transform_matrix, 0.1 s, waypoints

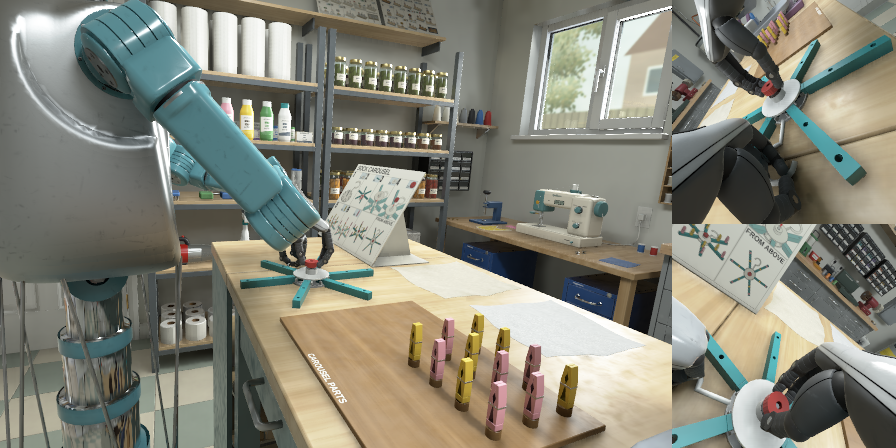R 435 -113 54, -1 1 -100, 84 -55 -1, 24, tips 16 27 126, 22 66 127, 3 66 127. L 462 17 -4, -1 0 -100, -23 97 0, 0, tips 18 -37 105, 19 -54 108, 7 -44 63. Base. Camera -95 -855 316, 62 76 -19, 78 -62 5
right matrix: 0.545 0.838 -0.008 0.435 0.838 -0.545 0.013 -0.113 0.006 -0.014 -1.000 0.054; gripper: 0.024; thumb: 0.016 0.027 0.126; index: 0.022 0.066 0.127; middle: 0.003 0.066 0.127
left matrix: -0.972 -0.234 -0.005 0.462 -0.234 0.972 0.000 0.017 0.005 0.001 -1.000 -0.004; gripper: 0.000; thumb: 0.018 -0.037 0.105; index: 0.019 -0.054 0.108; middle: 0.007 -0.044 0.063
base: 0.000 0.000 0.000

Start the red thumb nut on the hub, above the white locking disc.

right matrix: 0.686 0.727 -0.012 0.433 0.727 -0.686 0.008 -0.113 -0.002 -0.014 -1.000 0.052; gripper: 0.010; thumb: 0.015 0.034 0.124; index: 0.021 0.061 0.125; middle: 0.003 0.061 0.126
left matrix: -0.971 -0.238 0.001 0.462 -0.238 0.971 -0.004 0.018 0.000 -0.004 -1.000 -0.005; thumb: 0.018 -0.040 0.103; index: 0.020 -0.048 0.105; middle: 0.007 -0.043 0.064
base: 0.000 0.000 -0.001
